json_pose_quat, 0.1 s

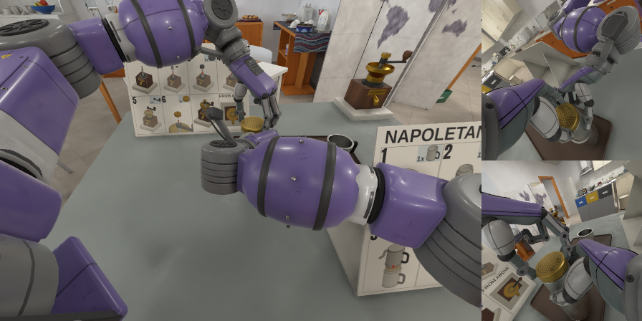R 516 262 119, 54 65 -53, 77 -63 0, 54, tips 14 11 124, 24 80 125, 6 80 125, -10 43 56. L 517 266 167, 0 0 -100, -5 100 0, 53, tips 16 -13 125, 24 -81 126, 6 -81 125, -10 -40 59. Base. Head 37 43. Camera 179 50 415, 58 44 -69, 60 -80 0
{"right": {"position": [0.516, 0.262, 0.119], "rotation": [0.206, -0.790, -0.376, -0.438], "gripper": 0.054, "thumb": [0.014, 0.011, 0.124], "index": [0.024, 0.080, 0.125], "middle": [0.006, 0.080, 0.125], "ring": [-0.010, 0.043, 0.056]}, "left": {"position": [0.517, 0.266, 0.167], "rotation": [0.001, -0.023, 1.000, 0.002], "gripper": 0.053, "thumb": [0.016, -0.013, 0.125], "index": [0.024, -0.081, 0.126], "middle": [0.006, -0.081, 0.125], "ring": [-0.010, -0.040, 0.059]}, "base": [0.000, 0.000, 0.000], "head": [0.645, 0.758]}

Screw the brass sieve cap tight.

{"right": {"position": [0.516, 0.263, 0.119], "rotation": [0.207, -0.790, -0.376, -0.438], "gripper": 0.039, "thumb": [0.018, 0.049, 0.115], "index": [0.022, 0.060, 0.122], "middle": [0.005, 0.061, 0.120]}, "left": {"position": [0.516, 0.265, 0.168], "rotation": [0.002, 0.219, 0.976, 0.002], "gripper": 0.039, "thumb": [0.018, -0.050, 0.114], "index": [0.022, -0.061, 0.122], "middle": [0.006, -0.062, 0.120], "ring": [-0.010, -0.041, 0.057]}}
